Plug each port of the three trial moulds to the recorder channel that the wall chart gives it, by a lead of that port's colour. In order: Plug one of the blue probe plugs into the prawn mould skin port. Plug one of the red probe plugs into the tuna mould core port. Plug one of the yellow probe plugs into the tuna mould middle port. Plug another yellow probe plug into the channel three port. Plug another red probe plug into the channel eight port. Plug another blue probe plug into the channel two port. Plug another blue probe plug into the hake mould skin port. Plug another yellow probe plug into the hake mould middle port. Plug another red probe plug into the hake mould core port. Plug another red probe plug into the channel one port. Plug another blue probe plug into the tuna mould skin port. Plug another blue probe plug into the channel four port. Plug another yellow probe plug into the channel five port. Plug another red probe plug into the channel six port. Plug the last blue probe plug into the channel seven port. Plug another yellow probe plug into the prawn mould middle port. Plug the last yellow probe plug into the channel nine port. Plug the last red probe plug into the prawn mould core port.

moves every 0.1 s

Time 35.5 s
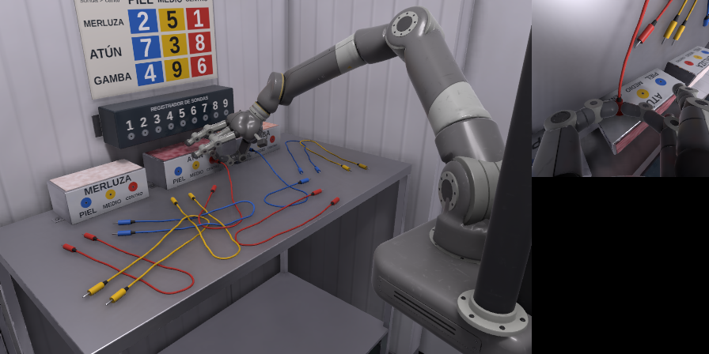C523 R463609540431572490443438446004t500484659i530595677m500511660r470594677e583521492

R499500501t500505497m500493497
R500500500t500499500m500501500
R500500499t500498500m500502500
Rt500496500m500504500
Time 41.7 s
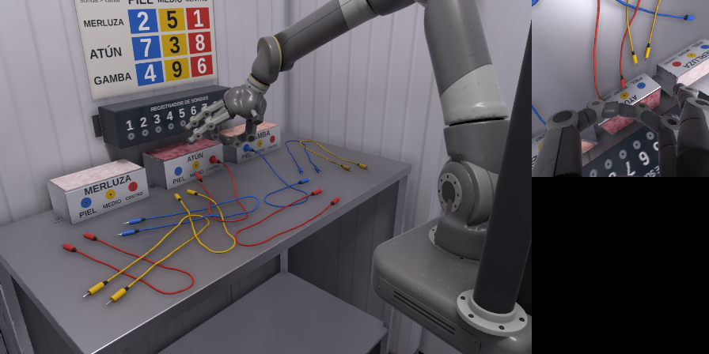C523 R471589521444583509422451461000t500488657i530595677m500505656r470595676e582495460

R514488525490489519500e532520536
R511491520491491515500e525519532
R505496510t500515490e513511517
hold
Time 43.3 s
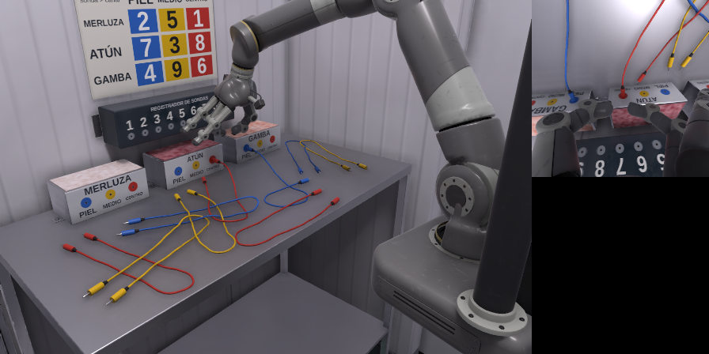C523 R473588534477595521425496434021t500477657i530624657m500521660r470625657e565499461

R497504506519495478500m500499500
R497505505519495479500m500499500
R497506504517496482500t500501500m500499500
R497507502514497487500
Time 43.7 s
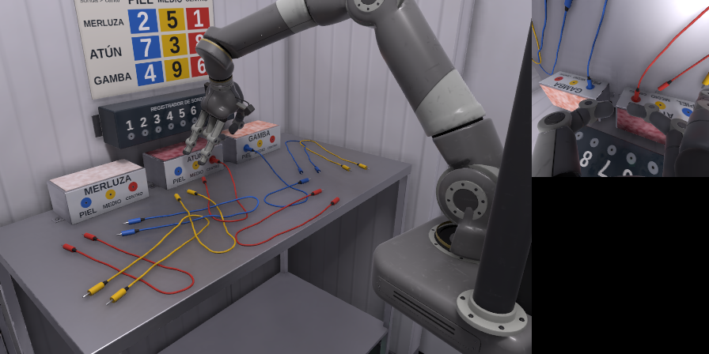C523 R472590536502589545434535433019t500478657i530625657m500520660r470625657e552502455

R499508501510498491500t500502500m500499500
R501507501505499495500
R500504501502500498500
R500502502
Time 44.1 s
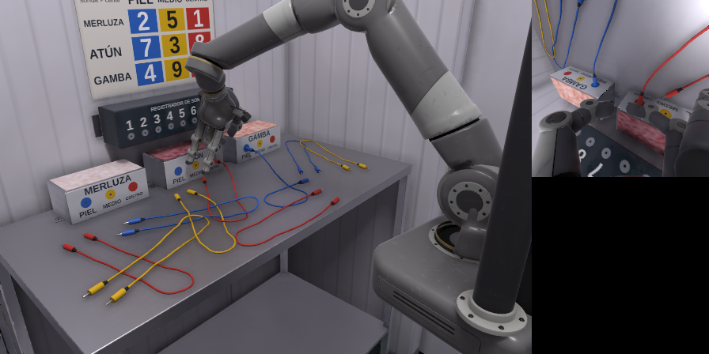C523 R472592537508584553439546436017t500479657i530625657m500519660r470625657e548504454

hold
hold
hold
R500512499
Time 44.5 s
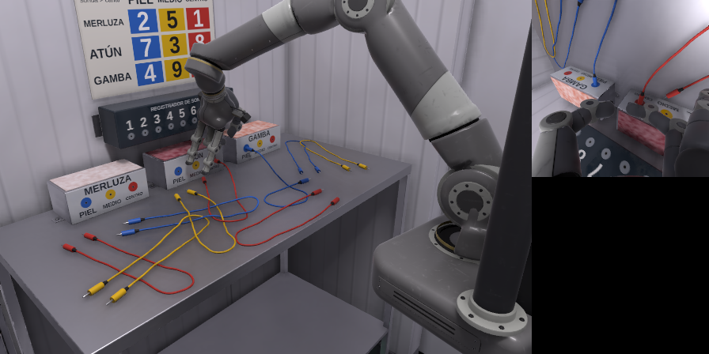C523 R472593537508584554439547436016t500479657i530625657m500519660r470625657e548504454

R500524500
R499526500
R500520500
R500514499500499500500
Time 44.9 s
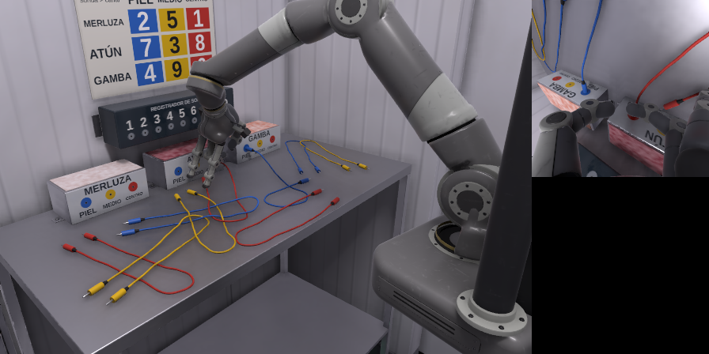C523 R472603537509584554439547436016t500479657i530625657m500519660r470625657e545506455

R501510499
R504505495
R507504490
R510503484
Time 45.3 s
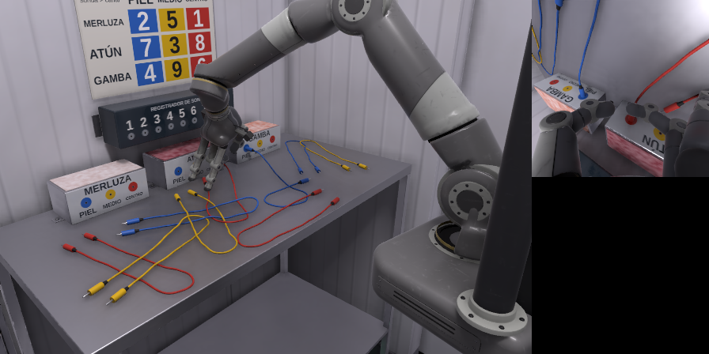C523 R474605535507585553438545436016t500479657i530625657m500519660r470625657e546505455

R514503480
R517503476
R519503474i500499500
R517502476i500499500
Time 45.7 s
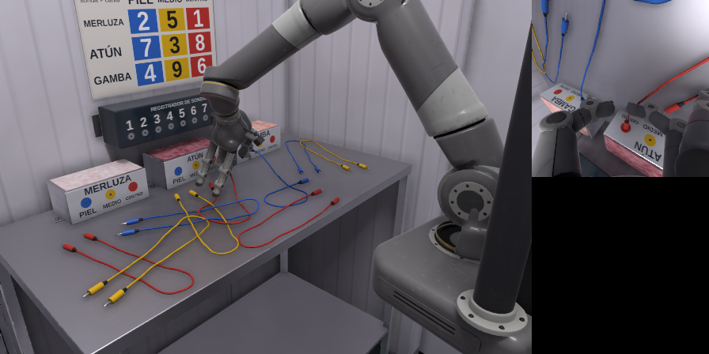C523 R481605525507585553438545436016t500479657i530624658m500519660r470625657e552499449

R513500481i500500499
R506490491i500504495
R499479498500501499500i500505494
R488480496497506506500
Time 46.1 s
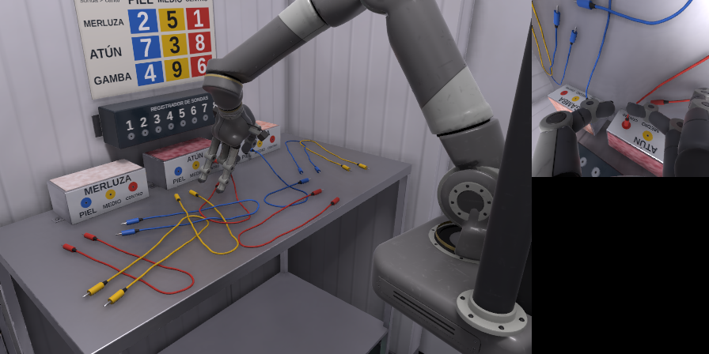C523 R482599521507585552436544437016t500480657i530621660m500519660r470625657e556496445

R479491490493512514500i500505495
R475506486492515519500
R475516484493516521500
R477519483495514521500
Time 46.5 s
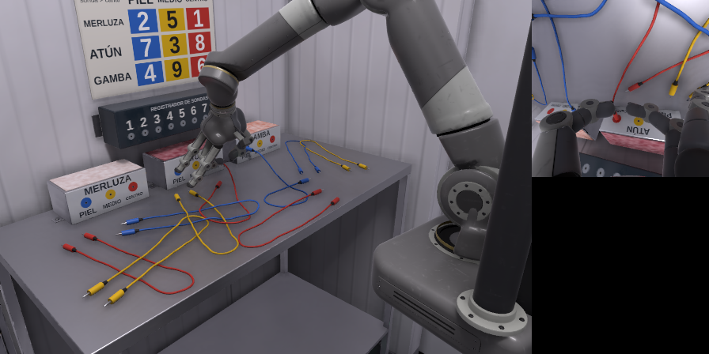C523 R471602514493590542415516450016t500480657i530621660m500519660r470625657e556496446

R479518483496513520500
R484513485497510516500
R489509488498507512500
R494505494499504507500
